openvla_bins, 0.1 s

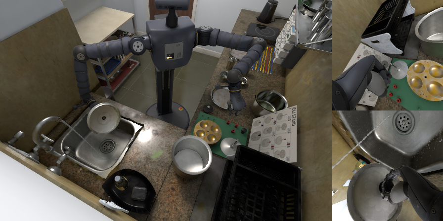R -420 43 1082, 65 27 -71, 29 77 57, 30, tips 14 27 124, 24 70 125, 6 74 125, -10 43 56, -22 42 51. L 373 19 958, -1 59 81, -34 -76 55, 0, tips 21 -44 80, 17 -47 124, 6 -44 75, -10 -40 66, -22 -39 60. Base. Camera 1028, 1 -59 -81

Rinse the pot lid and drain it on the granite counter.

128 128 128 128 128 128 42 128 128 128 128 128 128 128 128 128 128 128 128 128 128 128 128 128 128 128 128 128 0 128 128 128 128 128 128 128 128 128 128 128 128 128 128 128 128 128 128
